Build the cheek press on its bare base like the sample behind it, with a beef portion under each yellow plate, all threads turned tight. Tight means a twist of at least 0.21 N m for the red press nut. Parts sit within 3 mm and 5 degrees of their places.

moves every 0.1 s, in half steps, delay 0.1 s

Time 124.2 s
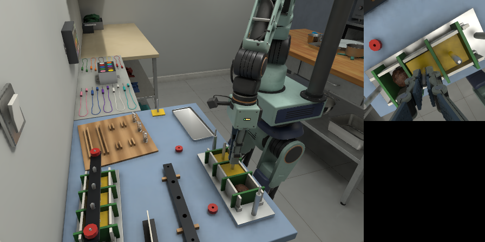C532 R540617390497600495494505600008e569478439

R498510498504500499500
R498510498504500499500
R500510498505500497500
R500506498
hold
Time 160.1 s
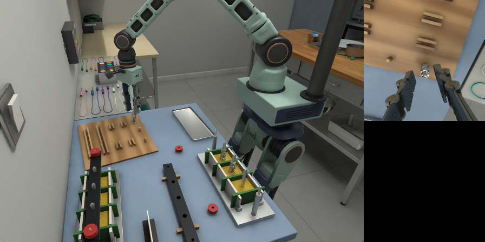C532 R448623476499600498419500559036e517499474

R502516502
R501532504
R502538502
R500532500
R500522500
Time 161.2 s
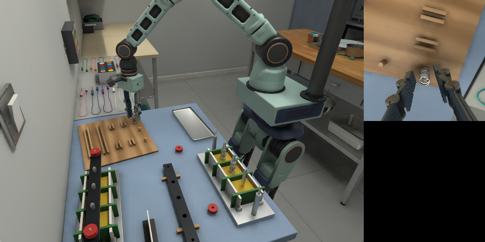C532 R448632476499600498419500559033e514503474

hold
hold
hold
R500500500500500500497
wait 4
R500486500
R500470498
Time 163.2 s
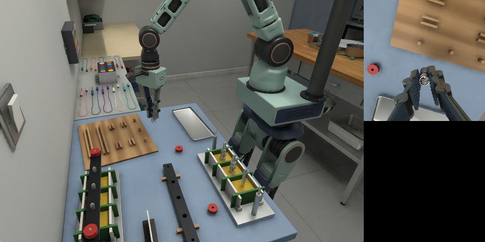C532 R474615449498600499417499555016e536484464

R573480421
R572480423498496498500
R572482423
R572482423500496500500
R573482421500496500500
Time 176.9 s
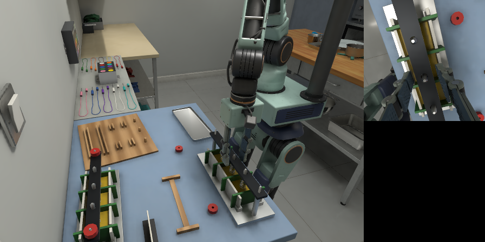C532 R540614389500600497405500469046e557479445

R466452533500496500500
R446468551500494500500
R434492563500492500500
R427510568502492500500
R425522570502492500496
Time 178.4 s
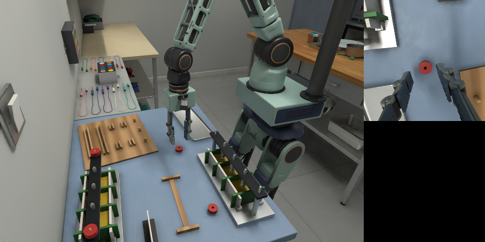C532 R498627429501600498411500454046e537484461

R496502501
R498500502500500500500
hold
hold
R503512496
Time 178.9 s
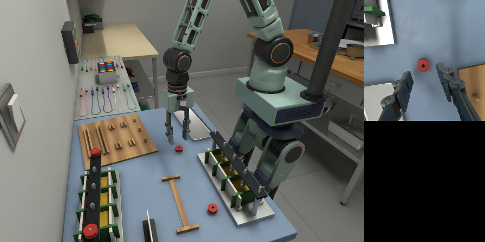C532 R497627430500600498411499454046e536484461

R503526494
R503536494
R503538492
R503532494
R500524498
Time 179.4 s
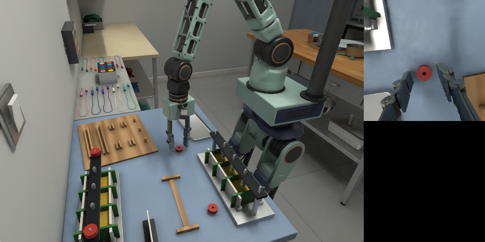C532 R498636428500600498411500454046e530489457

R500514500
hold
R500502500
R500500500500500500460
R500500500500500500460
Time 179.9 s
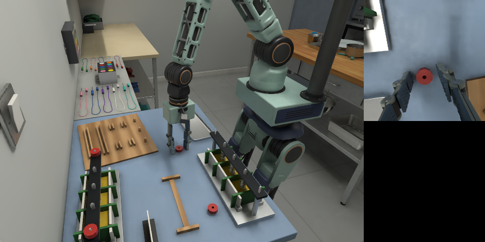C532 R498638428500600498411499454046e529490457

R500500500500500500460
R500500500500500500467
hold
hold
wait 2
R500480500
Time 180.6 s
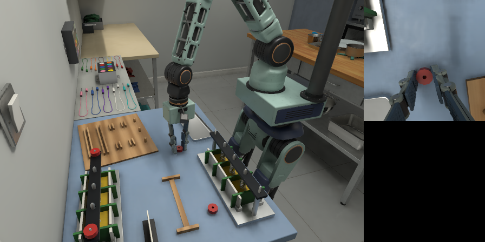C532 R498638428500600498411499454027e529490457

R502458498
R515438497500492500500
R527430495500484500500
R546430490500474500500
R559436486500466498500
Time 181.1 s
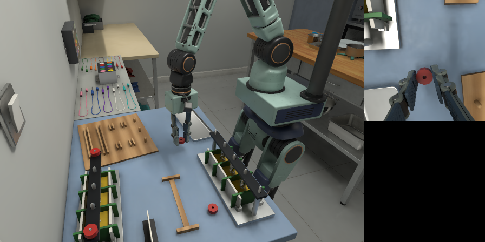C532 R501625428500600498414499448027e539483461

R568440486500462498500
R568442484500462498500
R566446483500464498500
R566448485500464498500
R561456486500466498500
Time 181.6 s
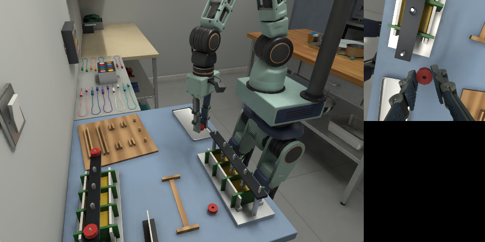C532 R520607423500600499439499421027e564472467

R553470489500470498500
R532498491500480498500
R515522495
R503524496
R500514500498500500500
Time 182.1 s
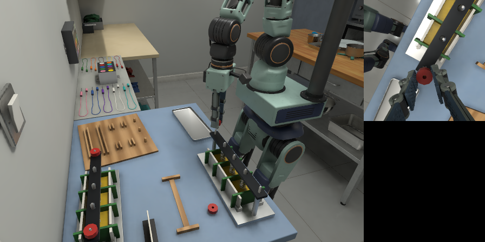C532 R530605421501600499455500411027e569471466

hold
R500502500
hold
hold
hold
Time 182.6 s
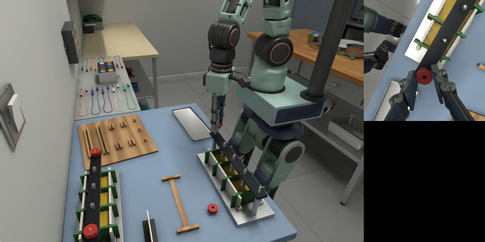C532 R530606421501600498455499411027e568472466

R500502502
R498506502
R498508502
R500506500
R502506500
R502506500
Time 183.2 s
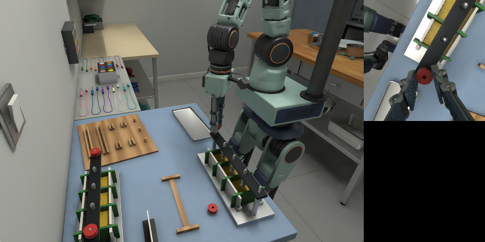C532 R529608421501600498455499411027e566472466

R500508500
R500508500
R500510500
R500510500
R500512500
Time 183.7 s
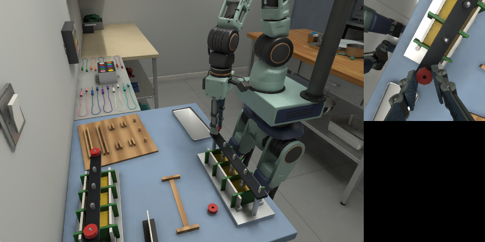C532 R530610421501600499455499411027e564472465

R500512500
R500510500
R500500500
hold
hold
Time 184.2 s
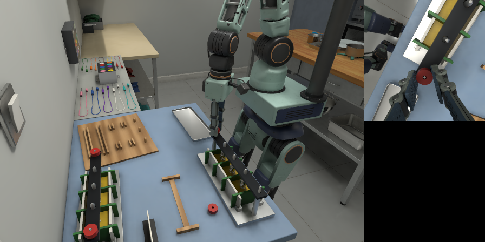C532 R530612421501600498455499411027e563473465

hold
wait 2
R500500498500544500500
R498500498500590498500
R498500498500608498500
R498500498500608500500
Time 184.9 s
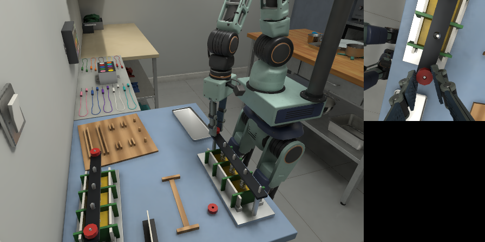C532 R529612421501600498422500438027e564473464

R498500500502608500500
R498500500500608500500
R498500500500608500500
R498500500500610500500
R498500500500608500500
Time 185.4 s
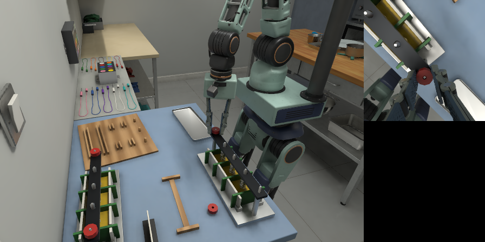C532 R529612421499600498403500524027e565472463

R498500500500606500500
R498500502500608500500
R498500502500610500500
R498500502500608500500
R498500502500608500500
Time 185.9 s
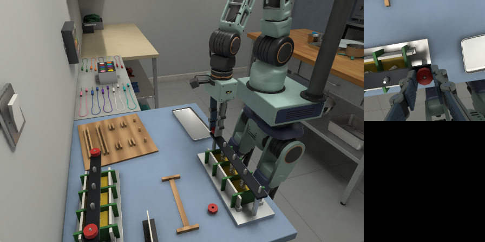C532 R529612421498600499479500598026e567472461

R500500502500608500500
R500500502500608500500
R500500502500608500500
R500500502500608500500
R500500502500610500500
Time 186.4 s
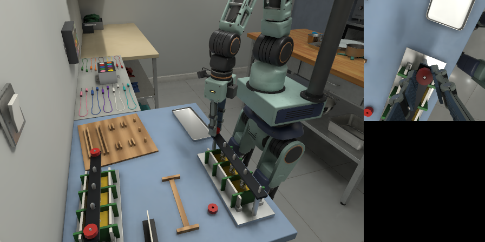C532 R529612421499600500572501570026e568472460

R500500502500610500500
R500500500500606500500
R502500500502606500500
R502500500502610500500
R500500500500600500500
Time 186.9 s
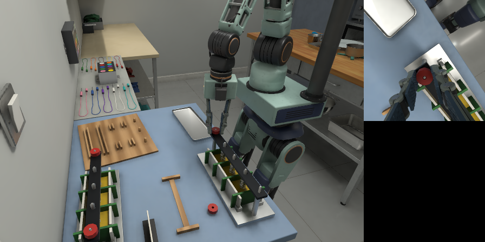C532 R529612421500600501597500475026e568473458

R500500500500564500500
hold
hold
hold
R500500500500500500513
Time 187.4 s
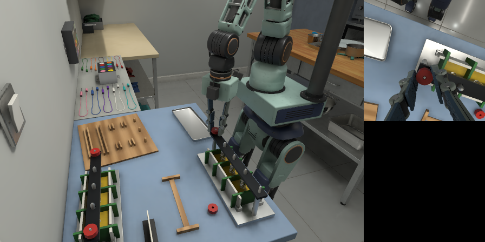C532 R529612421501600501581500441026e568473458

hold
hold
hold
R500500500500476500500
R500500502500432500500
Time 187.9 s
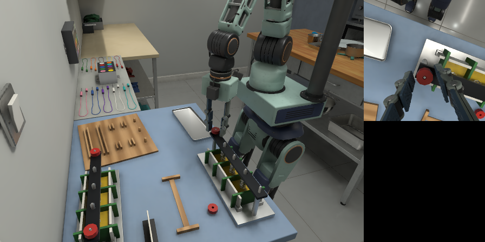C532 R529612421501600501585500447040e568473458

R500500502500404500500
R500500502500396500500
R498500500498392500500
R498500500498392500500
R498500500500392500500
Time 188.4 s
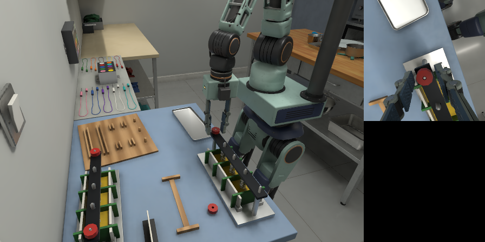C532 R529612422499600501596500529040e568472459

R498500500500392500500
R498500500500394500500
R500500500500394500500
R500500498500394500500
R498500498500392500500
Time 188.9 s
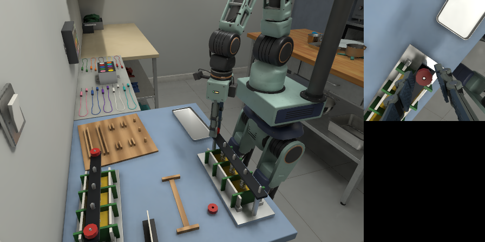C532 R529612421498600500517501599040e567472461

R498500498500392500500
R500500498500394500500
R500500498500392500500
R500500498500392500500
R500500498500392500500
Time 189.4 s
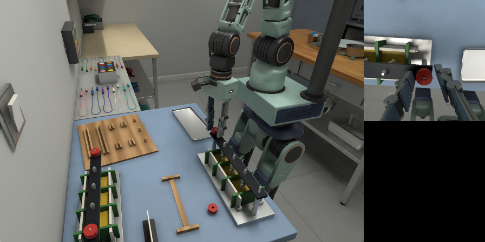C532 R529612421499600499432500574040e566472462

R500500500500392500500
R500500500500394500500
R502500500500394500500
R502500498500392500500
R502500500500392500500
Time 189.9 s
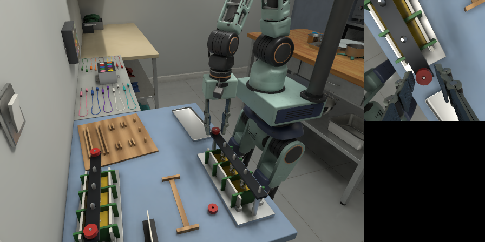C532 R529612421500600498404500472040e564473463

R500500500500392500500
R502500500500392500500
R502500500500394500500
R502500500500394500500
R500500500500392500500
